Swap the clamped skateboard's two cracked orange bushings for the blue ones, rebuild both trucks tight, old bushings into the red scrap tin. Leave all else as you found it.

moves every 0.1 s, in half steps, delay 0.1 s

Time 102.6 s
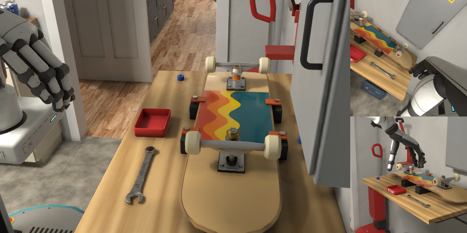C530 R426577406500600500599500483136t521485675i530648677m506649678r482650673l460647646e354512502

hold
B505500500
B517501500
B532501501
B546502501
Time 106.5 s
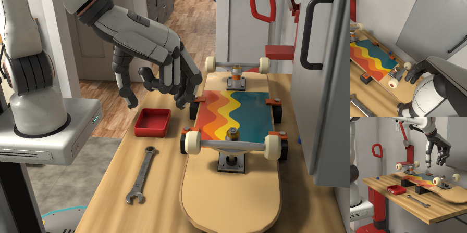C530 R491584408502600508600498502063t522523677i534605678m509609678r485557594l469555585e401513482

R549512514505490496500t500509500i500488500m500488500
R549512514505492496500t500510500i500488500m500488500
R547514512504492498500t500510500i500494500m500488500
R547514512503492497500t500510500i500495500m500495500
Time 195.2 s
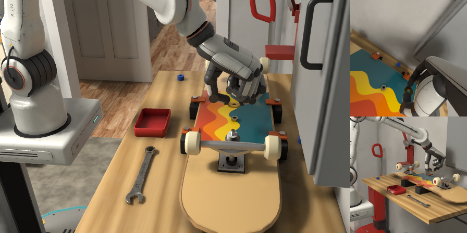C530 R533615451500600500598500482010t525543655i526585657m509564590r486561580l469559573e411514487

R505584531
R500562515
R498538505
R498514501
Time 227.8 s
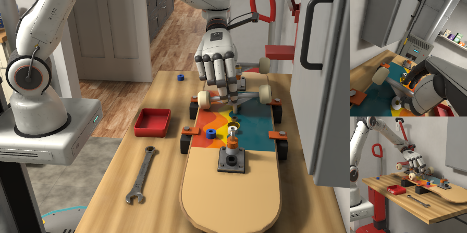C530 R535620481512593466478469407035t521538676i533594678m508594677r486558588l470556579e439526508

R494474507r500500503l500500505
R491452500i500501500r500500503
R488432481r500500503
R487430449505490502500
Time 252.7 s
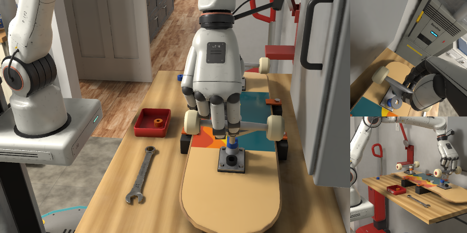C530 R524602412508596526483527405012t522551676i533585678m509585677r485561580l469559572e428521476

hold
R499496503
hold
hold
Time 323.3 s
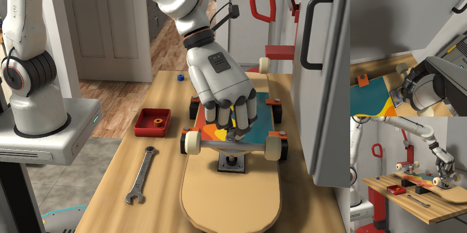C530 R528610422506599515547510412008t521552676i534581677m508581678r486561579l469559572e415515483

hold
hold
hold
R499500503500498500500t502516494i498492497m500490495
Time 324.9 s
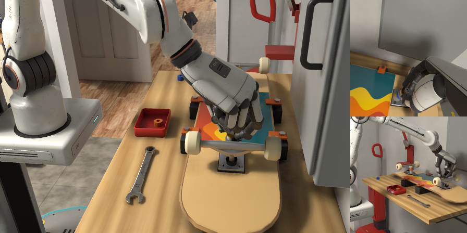C530 R528610422508598518593499463018t522547676i534586678m509587678r486558586l469557578e413515478

R499498498499450487500r500499507l501499506
R499496498501448487500i500501500r500500503l501500502
R499496498500440485500r500500502l501500502
R499498498500430485500r500500501
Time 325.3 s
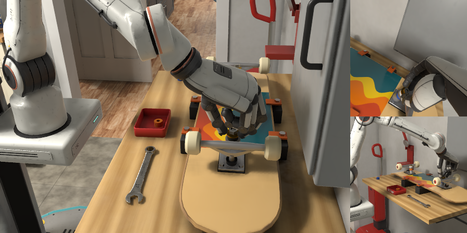C530 R528610421509598519600491496020t521546677i534587678m509587678r486558592l470556583e416517473

R499500498500422485500
R499500498502420484500
R499500498501418482500
R499500498500420485500
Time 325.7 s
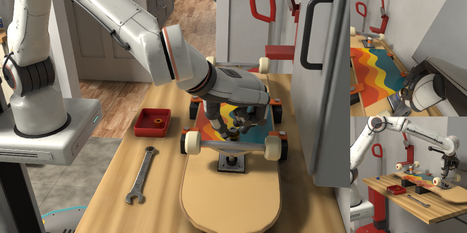C530 R528610421509597522579479558020t521546677i534587678m509587678r486558593l470556584e430530456

R498500501501424487500
R499500503501426487500
R501500502500436489500
R501500502500462496500
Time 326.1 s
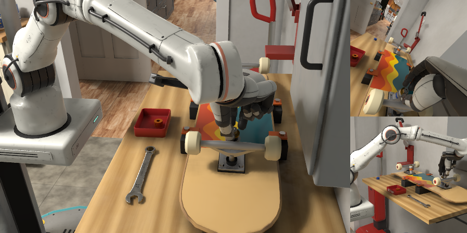C530 R528610421508597525536474590019t522546677i534587678m509587678r486558593l470556584e443546445

Rt499499500
hold
hold
Rt500498500
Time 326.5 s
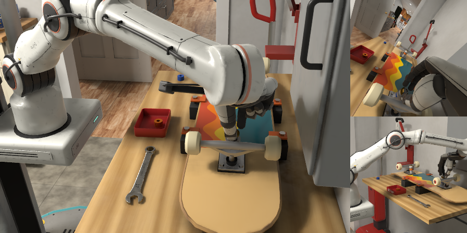C530 R528610421506596526531474591019t521547677i534587678m509587678r486558593l470556584e445549444

hold
R496498502t500504500i500496500m500494499
R496498502500502500500
R498498501501504502500t500504500i500496500m500495500
R498498501501506502500t500499500i500496500m500501500
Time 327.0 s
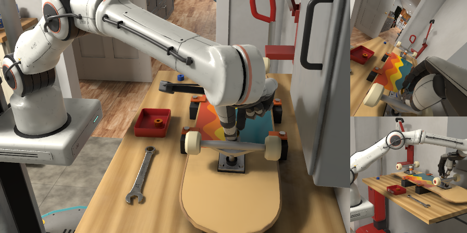C530 R528610421506596526532474591013t521549677i534584678m509583678r486558593l470556584e445549444

R497498503501512502500t501511497i499496499m500496498r500500499l500500499
R497498503502522504500t502521493i498492497m500491496r500500496l500500496
R497498503501536508500t503524492i498491496m500489495l501500496
R497500503500556511500t503524491i498491496m499488494r500500496l501501496
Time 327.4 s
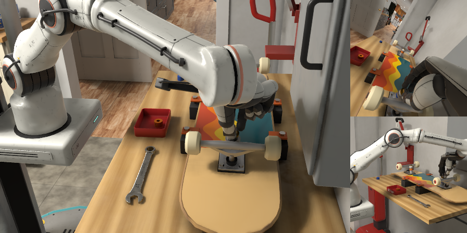C530 R528610421506596526544474586009t521551676i533581677m509582678r486558591l470556582e441543446

R495498504501570513500t504527490i498490496m499486493r500500496l501501496
R495498504502580514500t504526490r500501496
R498498505501582517500r500501496l500501497
R498498505501584517500r499501496l500501497
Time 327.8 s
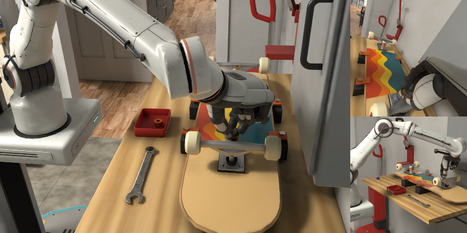C530 R528610421508597525584480551008t520552676i534580677m509582678r486558586l470557577e427527458

R498498505500580515500
R498498505499574513500i498491497r499501496l500501497
R498500505499566513500
R500500504499560513500t505525491r500502498l500501498
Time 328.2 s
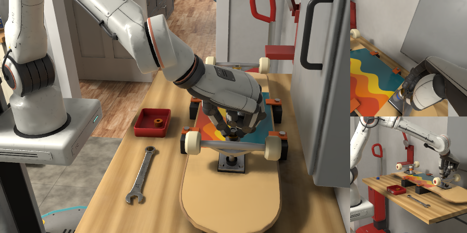C530 R527610421510597522600491497008t520552676i534580677m509583678r486559581l469558573e416518472

R500500504499552513500
R500500504498546512500t505523492i498491497r500502499
R500500504500544511500
R500500504500542511500
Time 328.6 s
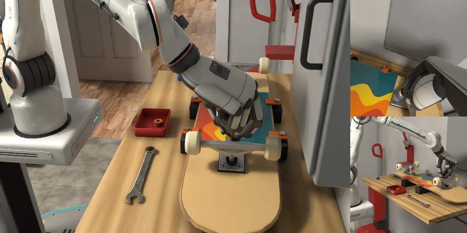C530 R528610421509598519593498464008t520552676i534580677m509583678r486560580l469559572e413516478

R500502504500542511500
R500502504500540509500t505522492i498492497m499486493
R500502504500542511500t505521492i498493497
R499502503501544513500
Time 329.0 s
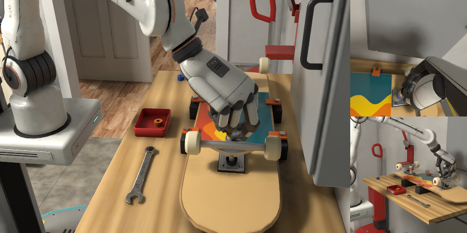C530 R528610422509598517577504437008t520552676i534580677m509583678r486561579l469559572e411515482

R501502502501546513500t505522492i498492497
R501502502500546511500t505523491i497490496m500485492
R501500502500532509500t505524491
R500500500500514504500t505525491m499484492
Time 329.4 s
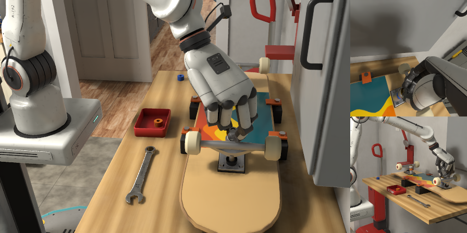C530 R528610422507599515549510413008t521552676i534581677m509583678r486561579l469559572e414515483

Rt505526490
hold
hold
R497500499500496500500t505523492m500486493
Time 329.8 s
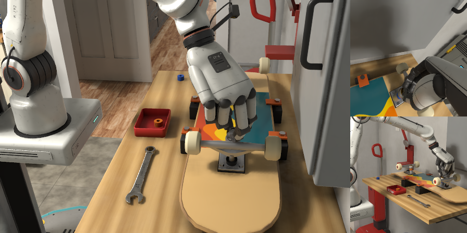C530 R528610422507599515546510412007t521553676i533581677m507582678r486561579l469559572e414515483

R497500499500492500500t502511497i499496499m500494497
R497500499501488497500t499500500i500501500m500501500
R497500499500482496500t500499500
R498500501499472494500t500499500i500501500m500502500
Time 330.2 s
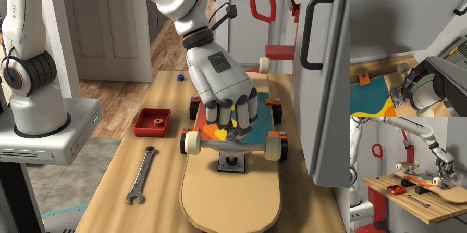C530 R528610422507599515553510416010t521551676i533582677m507582677r486561579l469559572e413515483

R498500501499462492500t500498499i500502499m500503500
R497500499500458491500i500502500m500503500
R497498497500458489500
R497498499500460489500i500499500
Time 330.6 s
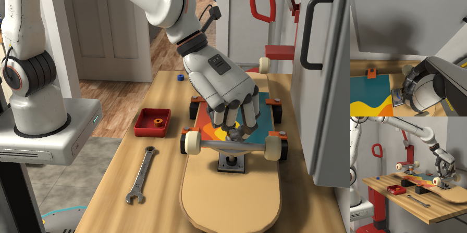C530 R528610422507598517574506433015t521549675i533584677m507586678r486561579l469559572e412515482

R497498499500460489500i500499500
R499498498500458489500t500500501r500499502l500499502
R499496498500456489500t500499501i500501500
R497498499500454489500r500499502l500499502
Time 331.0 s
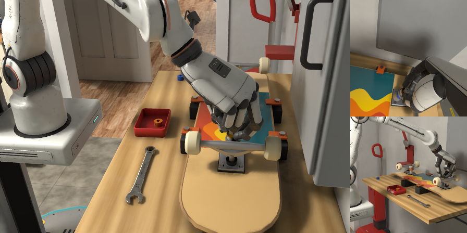C530 R528610421508598517590501456015t521548675i533584677m507586678r486561580l469559573e412515479

R497498499501452487500r500499502l501499502
R500496500501448487500r500499503l501500502
R500496500500440485500l501500502
R499498498500432485500t500499500i500501501m501501500r500499503l501500502
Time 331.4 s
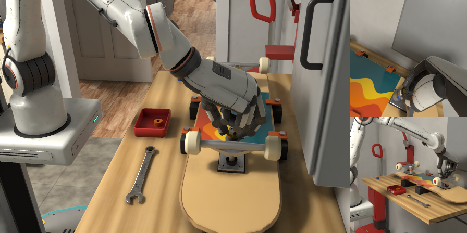C530 R528610421509598519599493491016t521548676i533585677m507586678r486559583l469558575e416518473

R498500496499426483500r500498504l500499502
R499500498499422483500r500498504l500499502
R500498500502422484500t500499500i500501500r500500503l500500502
R500498500502422484500r500500503l500500504
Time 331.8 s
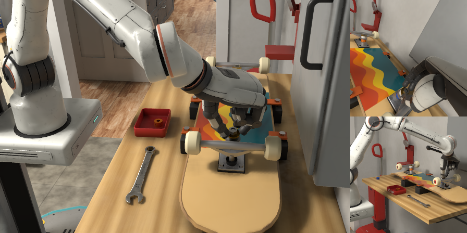C530 R528610421509597522585481549018t521547676i533586678m508587678r486557588l469557578e429529456

R500500500501424487500r500500503l501500502
R500500500499428487500r500500503l501500502
R501500502501456493500r500500503l501500502
hold
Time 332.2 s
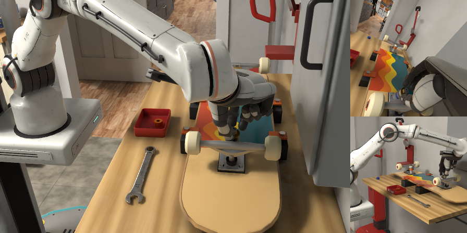C530 R528610421508597524546475585019t521547676i533587678m508587678r486557592l470557582e441543447

Rt500499501l500499502
hold
Rt500501500i500498500m500498500l500499501
Rt500505500i500496500m500496500
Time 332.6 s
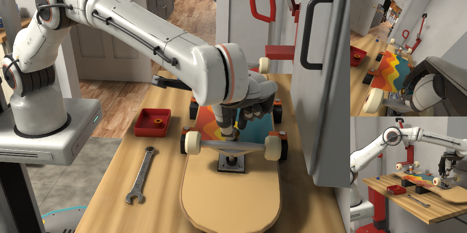C530 R528610421507596526544474586019t521546677i533587678m508587678r486557594l469556584e441544446

R498498501501504502500i500496500m500496500
R496498502501506502500t500504500i500495500m500496500
R497498503501510502500t501505498i500498499m500498499
R499498503499516503500t501507498r500501498l501500498
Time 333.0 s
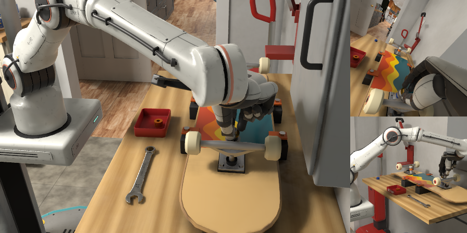C530 R528610421506596526547474584011t521549677i534582678m508583678r486557594l469555584e440543447

R497498503500526504500t501510497i499497499m500496498r500500496l501501497
R497498503501546508500m500495499r500500496l501501497
R497498503501566513500t502510497i499495499m500495498r500501496l500501497
R498498505502574514500t502511497m500495498
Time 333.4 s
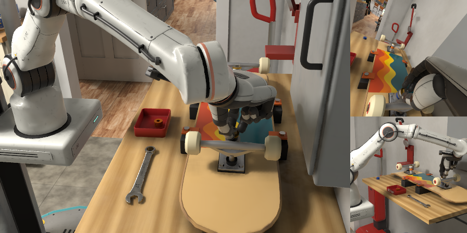C530 R528610421507597525569477568010t521551676i534582678m509582678r486557590l470556581e432533453

R496498506502576514500t502512497m500494498r499501497l500500498
R496500506500578515500t502513496i499495498m500494497
R498500505500578515500t503514496m500493497r500501498l500500498
R498500505499572513500t503515496i499494498r500501498
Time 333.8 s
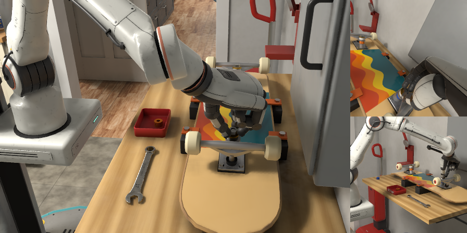C530 R528610421509597523597487519009t520551676i534581677m509582678r486558587l469557579e420521467

R498500505499564513500t504516495m500492496r500501498l501501498
R500500504498556512500t504516495i498493498m499491496r500501498
R500500504498550512500t504517495m499490496r500501498l501501498
R500502504498546512500t504518494i498492497m499489495r500501498
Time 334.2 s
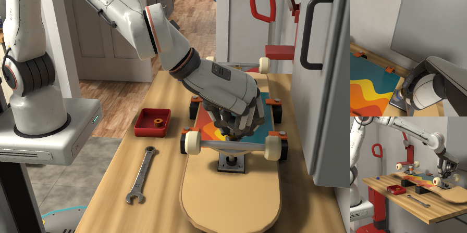C530 R528610421509597520597495478008t520552676i534581677m509583678r486559585l470558576e415517475

R500502504500544511500t505519494r499501498l500501498
R500502504500542509500t505520494i498491497m500488495r499501497
R499502503500540509500t505520493l500501498
R500502504500540511500r500501498
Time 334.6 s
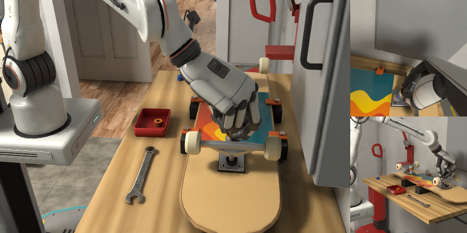C530 R528610422509598518583502444008t520552676i534580678m509583678r485561581l469559574e411515481

R502502504500542511500t504517494i498492497m499489494r500501498l500500499
R502502504501544513500t503516495m499490495
R499502503501546513500t504516495i498493498m500490495
R501502502500542511500
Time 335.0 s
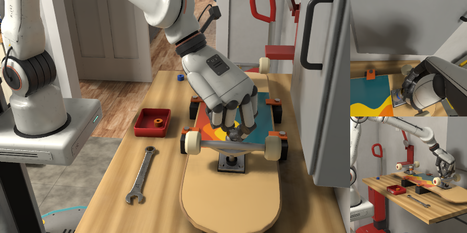C530 R528610422508598516560509421008t521552676i534580678m508582678r486561580l469559573e413515483

R500502500499526507500t504517495i498492497m500489495
Rt504517495
hold
R498502501
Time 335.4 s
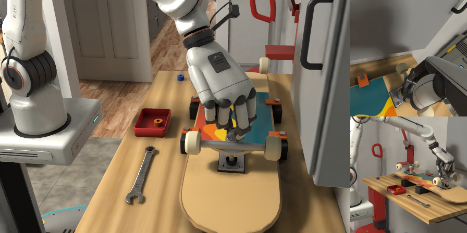C530 R528610422507599515546510412008t521552676i534580678m509582678r486561580l468559573e414515483

Rt503511497i499495499m500493497
R498502501500496500500t501503499i500499499m500498499
R498502501500490500500t500499500i500501500m500501500
R498502501501486497500t500498500i500501500m500501500
R497500499500482496500t500498500i500502500m500502500
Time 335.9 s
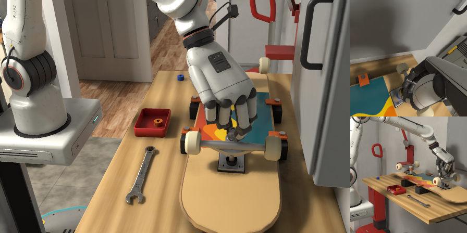C530 R528610422506599515549510414010t521551676i534582678m509583678r486561580l468559573e414515483

R497500499499470494500t500497500i500502500m500503500
R497500499499460492500t500496500i500504500m500504500
R497500499498458490500
R497498499500458489500
